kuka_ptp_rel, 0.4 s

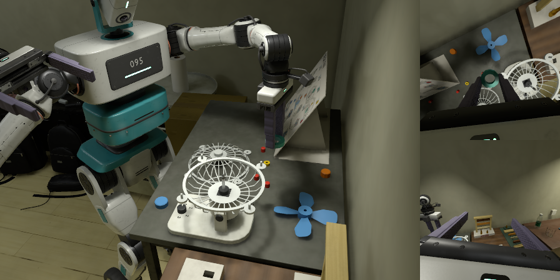R joints 30 60 40 137 -101 89 31, 414 -350 501, 96 22 -15, 20 -97 -14, 128. L joints 101 15 -90 57 -84 98 54, 584 117 227, 2 1 -100, 20 -98 0, 49. Torso joints 354. Base. Camera 1047 -591 773, -60 59 -54, 73 68 -6

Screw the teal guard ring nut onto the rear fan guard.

L: PTP_REL {A1 0.11, A2 -11.07, A3 0.75, A4 -2.94, A5 0.96, A6 -0.21, A7 8.76}
L: GRIP(39.1)
